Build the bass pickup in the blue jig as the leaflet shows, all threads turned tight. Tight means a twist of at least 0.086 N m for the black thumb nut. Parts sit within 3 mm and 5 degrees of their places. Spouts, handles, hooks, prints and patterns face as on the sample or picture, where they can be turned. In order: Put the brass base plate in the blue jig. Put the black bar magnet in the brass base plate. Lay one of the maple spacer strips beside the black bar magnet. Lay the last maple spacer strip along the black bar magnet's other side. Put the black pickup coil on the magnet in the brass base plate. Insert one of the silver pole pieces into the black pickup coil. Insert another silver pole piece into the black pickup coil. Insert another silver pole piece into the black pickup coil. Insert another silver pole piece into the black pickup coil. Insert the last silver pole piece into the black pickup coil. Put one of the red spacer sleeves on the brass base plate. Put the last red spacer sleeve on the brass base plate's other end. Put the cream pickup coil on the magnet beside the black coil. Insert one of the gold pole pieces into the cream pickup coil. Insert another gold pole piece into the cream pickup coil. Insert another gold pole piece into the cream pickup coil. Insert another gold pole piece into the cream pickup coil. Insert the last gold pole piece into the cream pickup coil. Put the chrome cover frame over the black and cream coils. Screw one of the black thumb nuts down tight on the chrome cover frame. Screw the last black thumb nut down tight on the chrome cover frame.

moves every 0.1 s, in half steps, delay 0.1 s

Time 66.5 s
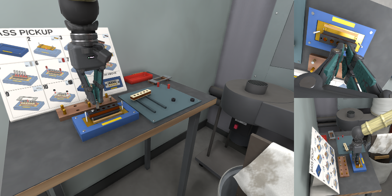C526 R462548352500600500420500440008e514430260

R500506500
R500506500
R500506500
R499506498
R499508498
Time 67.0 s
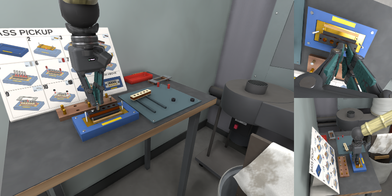C526 R462549353500600500420500440008e513431261

R500508500
R500510500
R499512498
R499508498
hold
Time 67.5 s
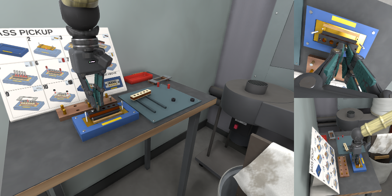C526 R462551353500600500420500440008e513431261

hold
R500500500
hold
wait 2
R500500500500500500510
R500500500500500500506
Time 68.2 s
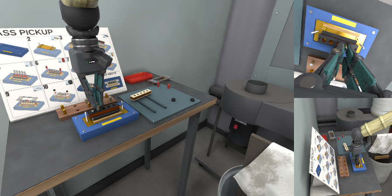C526 R462551353500600500420500440008e513431261

hold
hold
R499496498503500501500
R501488497505500504500
R502482496506500506500
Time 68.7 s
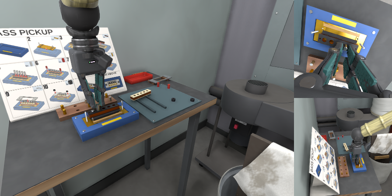C526 R462551353500600501420500440014e513431261

hold
R500496500
R498500501500500500486
hold
R501498497
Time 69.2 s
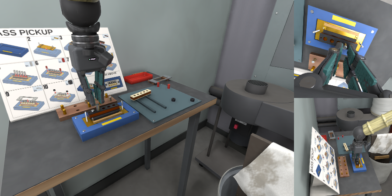C526 R462548353497600503420500440013e515429259

hold
hold
R500506500
R500514500
R500520500
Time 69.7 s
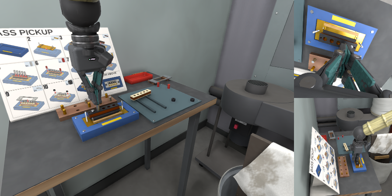C526 R462548352497600504420500440000e515429259

R500522500
R500524500
R500524500
R500522500
R500520500
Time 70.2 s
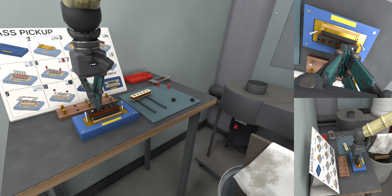C526 R462552352497600503420500440000e514430261

R500520500
R500520500
R500518500
hold
hold
R500502500
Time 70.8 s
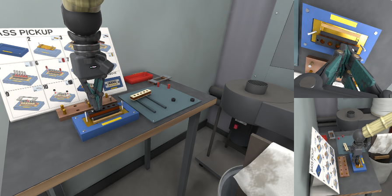C526 R462553352497600503420500440000e513431261

R496486505
R476474529499500498500
R456470554498500497524
R444484569e473552551
R440498574497500499500e472566560
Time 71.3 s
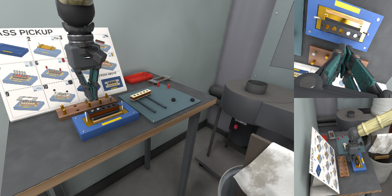C526 R455548361499600502420500440010e512434265

R439506572497500499500
R445514566497500499500
R462524545
R479526523500500500500
R493514507
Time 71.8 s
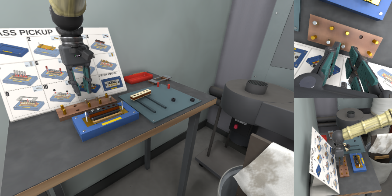C526 R443552377500600499420500440024e506453281

R498504501
hold
hold
R503510501500500500492
R504520502
R504524502
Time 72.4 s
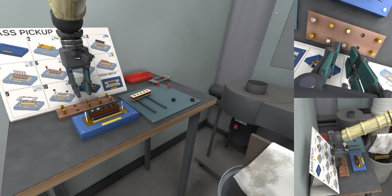C526 R442554378500600500420500440023e506455283

R501522502
R499514498
hold
hold
R502500499500500500484
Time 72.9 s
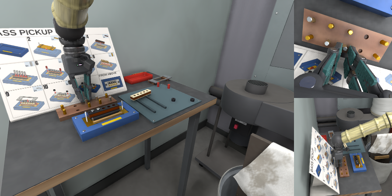C526 R443559378500600500420500440016e505457284

hold
R500500500
hold
R500496500
R500480500
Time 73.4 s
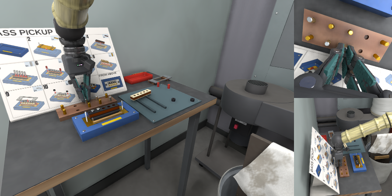C526 R443559378500600500420500440008e505457284

R504460495
R519442481
R537434462
R556450443e521422437
R566476432
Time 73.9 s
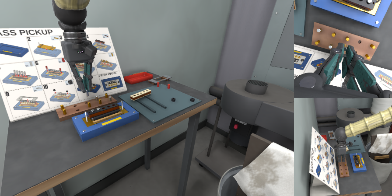C526 R448546373499600500420500440008e509447279

R571496429
R567504434
R551510451
R530516469
R513514487
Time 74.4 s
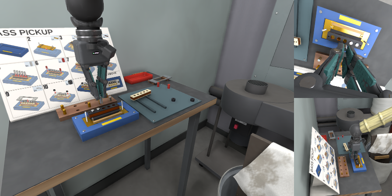C526 R464546356500600500420500440008e515430263

R502504496500500500500
hold
hold
R500502500
hold
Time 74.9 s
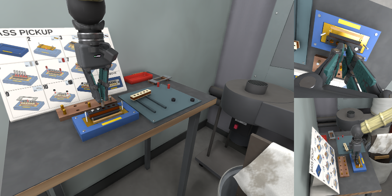C526 R465547355500600500420500440008e516429262

R499504503
R498506501
R500508500
R500506500
R500506500
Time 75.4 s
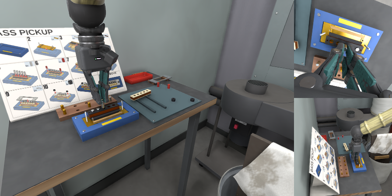C526 R465549355500600500420500440008e515430263

R500508500
R501508497
R499508498
R499508498
hold
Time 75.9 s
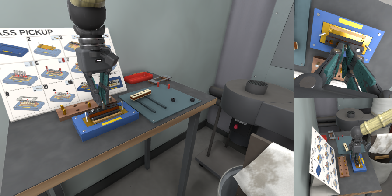C526 R465550355500600500420500440008e515431264

R499508498
hold
hold
R500500500
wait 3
R499500498500500500510
R499500498500500500506
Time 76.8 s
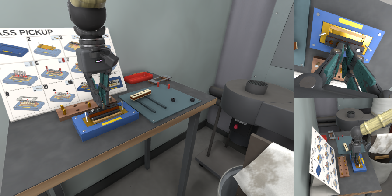C526 R465551355500600500420500440008e515431264

hold
R502492499504500502500
R502484499508500505500
R501484497
R499490498
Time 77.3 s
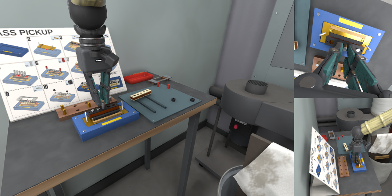C526 R465549355498600503420500440014e516429262

hold
R501500502501500502500
R502500499501500502486
hold
hold
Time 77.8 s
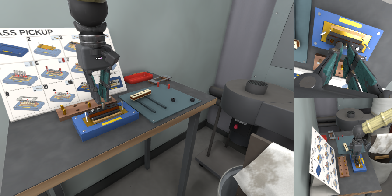C526 R465548355497600504420500440008e517428261

hold
R500502500
R500508500
R500516500
R500520500
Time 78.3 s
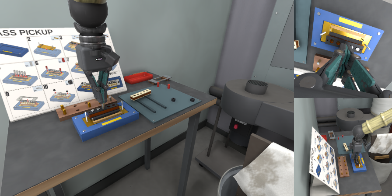C526 R465549355497600504420500440000e516428262

R500522500
R500524500
R500522500
R500520500
R500520500
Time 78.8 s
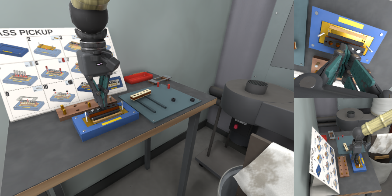C526 R465552355497600503420500440000e515430263

R500520500
R500518500
hold
hold
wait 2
R500502500
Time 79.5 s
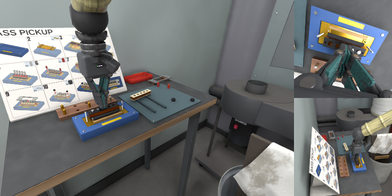C526 R465553355497600503420500440000e515430264

R497486507
R483474532499500498500
R467470559499500498524
R455484578497500499500e479550556
R452498585496500498500e476564567
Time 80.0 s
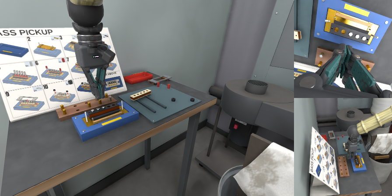C526 R460548364498600503420500440008e515433268

R455506581e481570574
R459512574499500498500e485572569
R471522552e487558551
R484528527500500500500e492536529
R494516509e496516512
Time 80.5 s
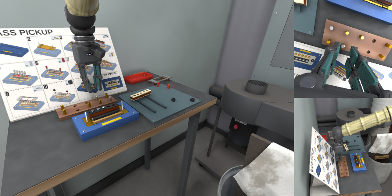C526 R451552383501600500420500440024e510451285

R498502501e498504501
hold
hold
R503510501500500500492
R506522501
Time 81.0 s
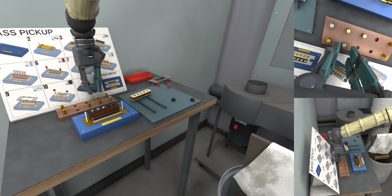C526 R450554384500600500420500440024e509453287

R503526501
R500522500
R500512500
R500504500
hold
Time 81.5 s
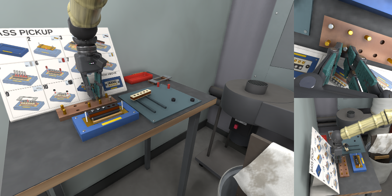C526 R451559384500600500420500440016e509455288

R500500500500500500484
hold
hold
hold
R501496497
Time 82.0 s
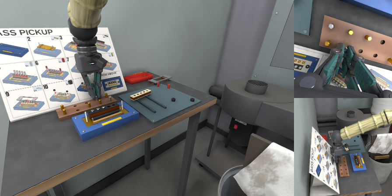C526 R451559384500600500420500440008e509455288

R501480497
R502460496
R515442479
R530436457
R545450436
